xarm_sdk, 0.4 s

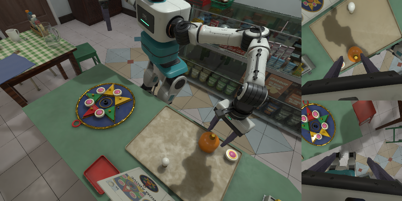R 332 -138 321, 0 0 -100, -17 -99 0, 128. L 174 698 141, 6 -1 -100, -2 -100 1, 70. Base. Camera 568 815 731, -32 -55 -77, -87 49 1
right.set_servo_cartesian([331.8, -138.5, 321.1, -179.8, 0.0, -9.5])
right.set_gripper_position(850)
left.set_servo_cartesian([174.2, 698.1, 140.8, 179.4, -3.7, -1.4])
left.set_gripper_position(464)
base.move(0.0, 0.0, 0.0)

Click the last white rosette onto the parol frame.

right.set_servo_cartesian([331.9, -138.4, 321.0, -179.9, 0.0, -9.5])
left.set_servo_cartesian([121.7, 767.8, 108.8, 180.1, -0.4, 6.1])
